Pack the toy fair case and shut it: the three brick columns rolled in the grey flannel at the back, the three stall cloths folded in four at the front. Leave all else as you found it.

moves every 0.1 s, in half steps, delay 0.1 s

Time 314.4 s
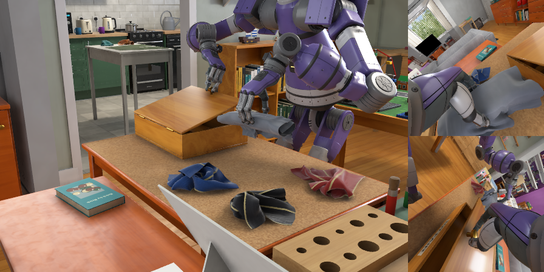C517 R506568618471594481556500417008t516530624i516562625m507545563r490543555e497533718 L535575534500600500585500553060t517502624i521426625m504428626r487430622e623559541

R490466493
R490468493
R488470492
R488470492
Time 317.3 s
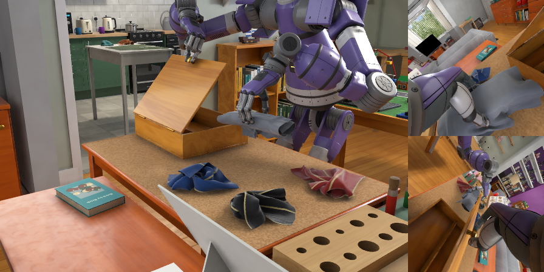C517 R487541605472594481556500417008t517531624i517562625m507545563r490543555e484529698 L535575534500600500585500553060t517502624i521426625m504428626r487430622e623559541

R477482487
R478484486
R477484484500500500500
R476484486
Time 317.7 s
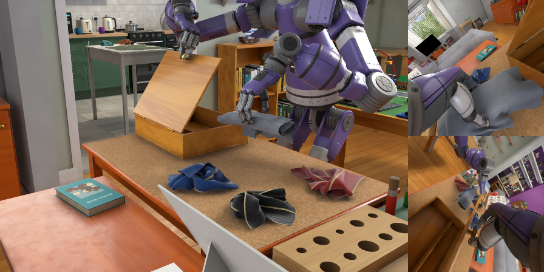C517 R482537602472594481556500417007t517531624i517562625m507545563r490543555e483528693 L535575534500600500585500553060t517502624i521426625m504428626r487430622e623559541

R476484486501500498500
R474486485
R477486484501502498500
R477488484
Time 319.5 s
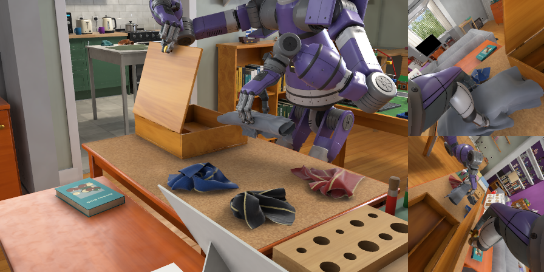C517 R469532593477596484556500417007t517531624i516562625m507545563r490543555e480523679 L535575534500600500585500553060t517502624i521426625m504428626r487430622e623559541

R490496493501502498500
R490496493
R490496493
R490496493
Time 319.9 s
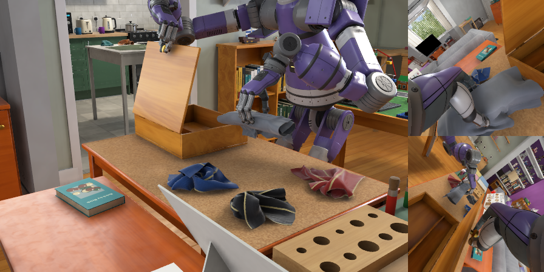C517 R467531592478596485556500417007t517531624i516562625m507545563r490543555e479522677 L535575534500600500585500553060t517502624i521426625m504428626r487430622e623559541

R490496493501500498500
R490498493
R492498494
R492496494
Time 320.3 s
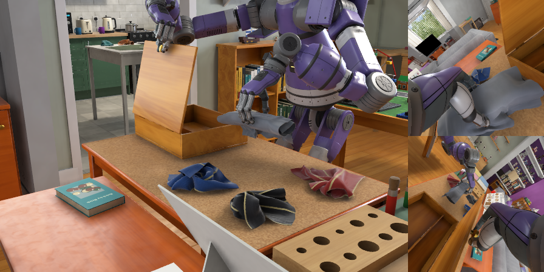C517 R465531591479597486556500417007t517531624i516561625m507545563r490543555e479521675 L535575534500600500585500553060t517502624i521426625m504428626r487430622e623559541

R490496493500502500500
R488498492501502498500
R490498493
R490498493501500498500t502526490
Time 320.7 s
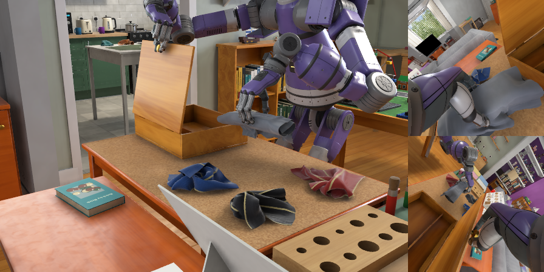C517 R463531589480597486555500417007t517531624i516561625m507545563r490543555e479520672 L535575534500600500585500553060t517502624i521426625m504428626r487430622e623559541

R490498493
R489498495
R489498495500500500500
R490498493501500498500
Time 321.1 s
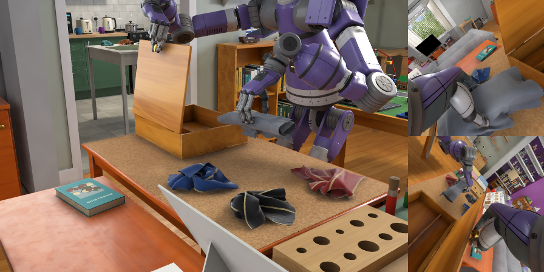C517 R461531588481597487556500417007t516531624i515561625m507545563r490543555e479519670 L535575534500600500585500553060t517502624i521426625m504428626r487430622e623559541

R490498493
R490498493
R488498492500500500500
R487498494501500498500
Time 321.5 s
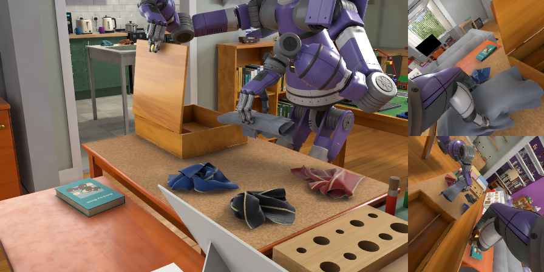C517 R459531586482598488556500417007t516531624i515561625m507545563r490543555e479518668 L535575534500600500585500553060t517502624i521426625m504428626r487430622e623559541

R489498495
R490498493
R490498493502500501500
R489498495501502498500
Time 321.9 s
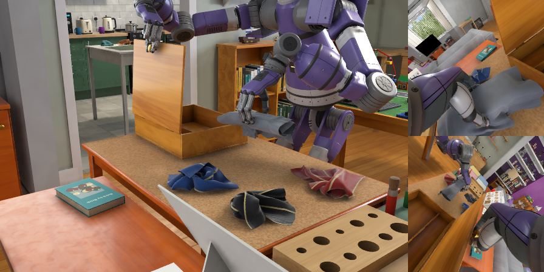C517 R457531585483598488556500417007t516531624i515561625m507545563r490543555e479517665 L535575534500600500585500553060t517502624i521426625m504428626r487430622e623559541

R489498495501502498500
R489498495
R490498493500500500500
R490498493501500498500
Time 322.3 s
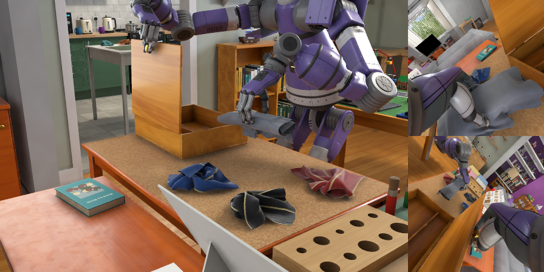C517 R455531584484598489555500417007t516531624i515561625m507545563r490543555e479516663 L535575534500600500585500553060t517502624i521426625m504428626r487430622e623559541

R488498492
R488498492501500498500
R490498493
R489498495501500498500
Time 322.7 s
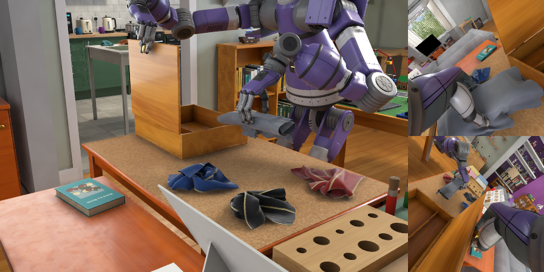C517 R452531582486599490555500417007t516531624i515561625m507545563r490543555e480514659 L535575534500600500585500553060t517502624i521426625m504428626r487430622e623559541

R490500493
R490500493501500498500
R490500493
R490500493501500498500
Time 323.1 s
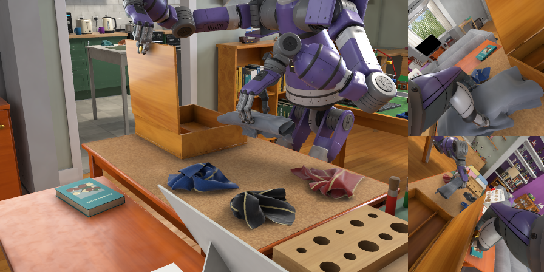C517 R450531581487599491556500417007t516531624i515561625m507545563r490543555e480512656 L535575534500600500585500553060t517502624i521426625m504428626r487430622e623559541

R490498493
R490498493503500499500
R490500493503500499500
R492498494501500498500
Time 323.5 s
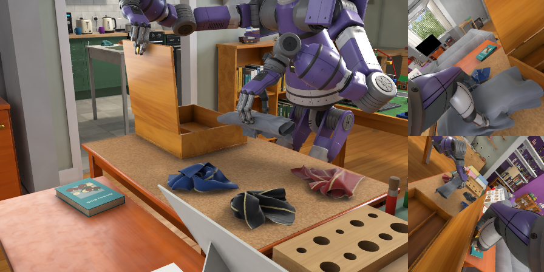C517 R448532579488599493556500417007t516531624i515561625m507545563r490543555e481510652 L535575534500600500585500553060t517502624i521426625m504428626r487430622e623559541

R495498497
hold
Rt501526490
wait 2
R500500500t501515495i503484494
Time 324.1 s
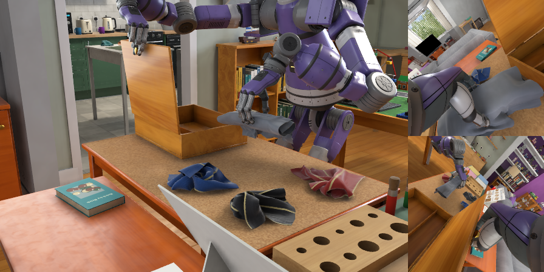C517 R447532579489599493556500417009t516530625i516562625m507545563r490543555e481509651 L535575534500600500585500553060t517502624i521426625m504428626r487430622e623559541

Rt500501500i500498500
Rt500499500i500501500
Rt500499500i499502500
Rt500499500i500502500
Rt500498500i500502500
Rt500492500i500508500m500500502r500499503
Rt500489500i500511500m500499507r500497506
Ri500511500m500500506r500497507
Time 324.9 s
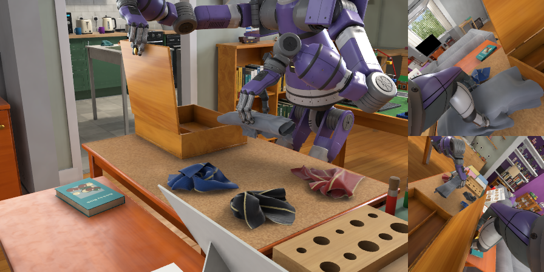C517 R447532579489599493556500417017t516524625i515568625m507545564r490542557e481509651 L535575534500600500585500553060t517502624i521426625m504428626r487430622e623559541

Rt499495500i500506500m500500506r500498506
Rm500500505r500500505
Rm500499505
hold
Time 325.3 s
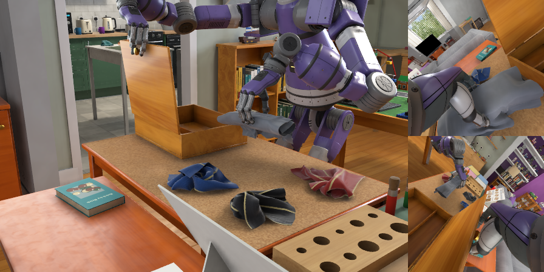C517 R447532579489599493556500417028t515517625i515576625m507544572r490540565e481509651 L535575534500600500585500553060t517502624i521426625m504428626r487430622e623559541

hold
hold
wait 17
Ri499500499 B502500500
B504500500
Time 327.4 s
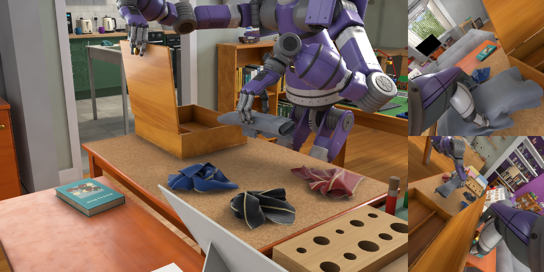C517 R447532579489599493556500417028t515517625i515576625m507543574r490540566e481509651 L535575534500600500585500553060t517502624i521426625m504428626r487430622e623559541

B506500500
Ri500500501 B508500500
Ri501500501 B509500500
B510500500
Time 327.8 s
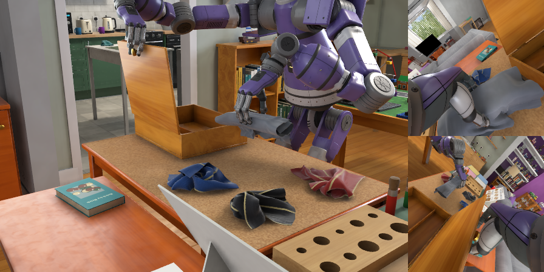C517 R445532577489599493556500417028t515517625i514577625m507543574r490540566e479509650 L532575532500600500585500553060t517502624i521426625m504428626r487430622e621559539

B510500500
B510500500
B510500500
B510500500
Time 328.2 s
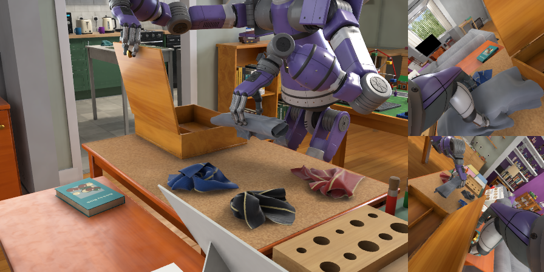C517 R441532575489599493556500417028t515517625i515576626m507543574r490540566e475509647 L529575530500600500585500553060t517502624i521426625m504428626r487430622e617559537

B509500500
B507500500
B506500500
R502498501 B504500500
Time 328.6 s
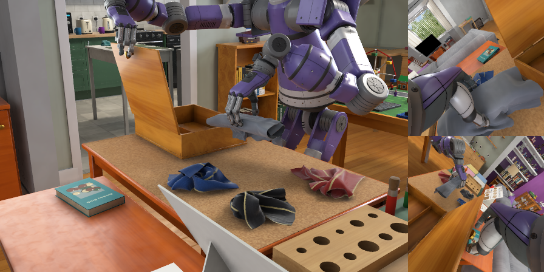C517 R438532573489599493556500417028t515517625i515576626m507543574r490540566e472509646 L526575528500600500585500553060t517502624i521426625m504428626r487430622e615559535

hold
hold
hold
hold
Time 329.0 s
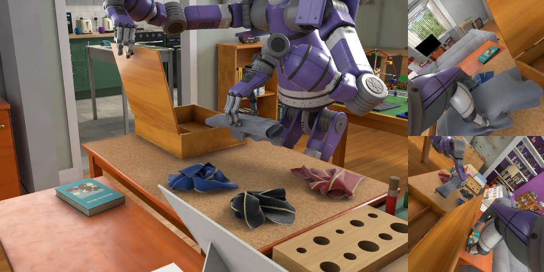C517 R438532573489599493556500417028t515517625i515576626m507543574r490540566e472509645 L526575528500600500585500553060t517502624i521426625m504428626r487430622e614559535

hold
hold
hold
hold
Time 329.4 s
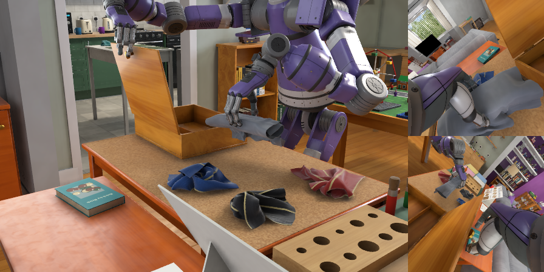C517 R438532573489599493556500417028t515517625i515576626m507543574r490540566e472509645 L526575528500600500585500553060t517502624i521426625m504428626r487430622e614559535

hold
hold
hold
hold
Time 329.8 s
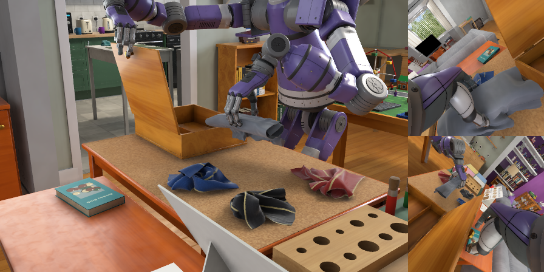C517 R438532573489599493556500417028t515517625i515576626m507543574r490540566e472509645 L526575528500600500585500553060t517502624i521426625m504428626r487430622e614559535

hold
hold
hold
hold
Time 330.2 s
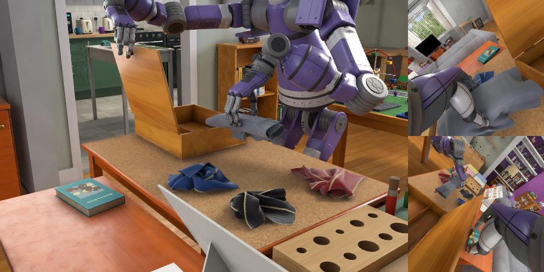C517 R438532573489599493556500417028t515517625i515576626m507543574r490540566e472509645 L526575528500600500585500553060t517502624i521426625m504428626r487430622e614559535

hold
hold
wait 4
R502494501498500503500
R503484502496500507500
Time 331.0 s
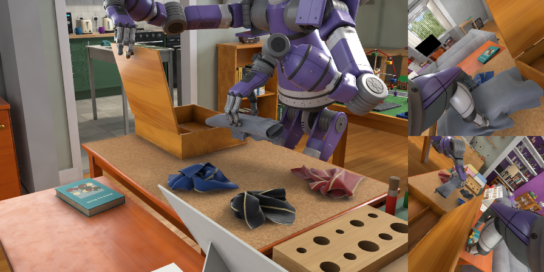C517 R438531573488599492556500417028t515517625i515576626m507543574r490540566e472509646 L526575528500600500585500553060t517502624i521426625m504428626r487430622e614559535

R504474505492500512500
R507466507490500515500
R509462511488500518500
R512456518487500520500
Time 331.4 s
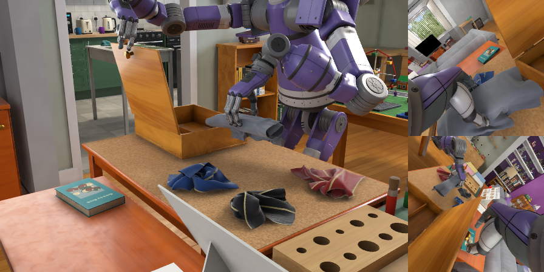C517 R439525574478597486556500417028t515517625i515576626m507543574r490540566e470511652 L526575528500600500585500553060t517502624i521426625m504428626r487430622e614559535

R515458527487500520500 L499498502
R518462534485498519500 L497496505500500500500
R522472546490498515500 L493490510499500502500
R524486557494500508500 L490484515498500503500
